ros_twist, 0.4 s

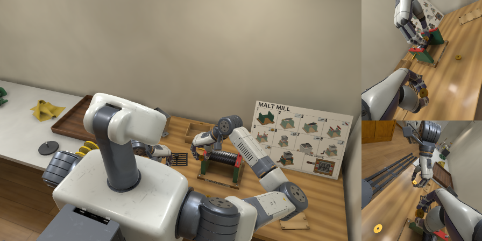R 489 -45 915, 0 0 -100, -1 100 0, 18, tips 15 29 125, 24 61 126, 7 62 125, -10 42 56, -22 42 51. L 434 106 850, 0 -1 -100, -86 52 -1, 18, tips 15 -29 124, 23 -62 125, 6 -61 126, -10 -43 56, -22 -41 51. Base. Camera -289 -301 1780, 71 31 -63, 38 -92 -3

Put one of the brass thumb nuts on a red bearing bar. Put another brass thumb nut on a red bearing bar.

right_twist: {linear: {x: 0.201, y: -0.170, z: -0.005}, angular: {x: 0.00, y: -0.01, z: 0.14}}
right_gripper: {position: 0.003}
right_thumb: {thumb_x: 0.000, thumb_y: 0.000, thumb_z: 0.000}
right_index: {index_x: 0.000, index_y: 0.000, index_z: 0.000}
right_middle: {middle_x: 0.000, middle_y: 0.000, middle_z: 0.000}
right_ring: {ring_x: 0.000, ring_y: 0.000, ring_z: 0.000}
right_little: {little_x: 0.000, little_y: 0.000, little_z: 0.000}
left_twist: {linear: {x: 0.082, y: -0.102, z: 0.086}, angular: {x: -0.01, y: 0.02, z: 1.06}}
left_gripper: {position: 0.003}
left_thumb: {thumb_x: 0.000, thumb_y: 0.000, thumb_z: 0.000}
left_index: {index_x: 0.000, index_y: 0.000, index_z: 0.000}
left_middle: {middle_x: 0.000, middle_y: 0.000, middle_z: 0.000}
left_ring: {ring_x: 0.000, ring_y: 0.000, ring_z: 0.000}
left_little: {little_x: 0.000, little_y: 0.000, little_z: 0.000}
cmd_vel: {linear: {x: 0.000, y: 0.000}, angular: {z: 0.000}}
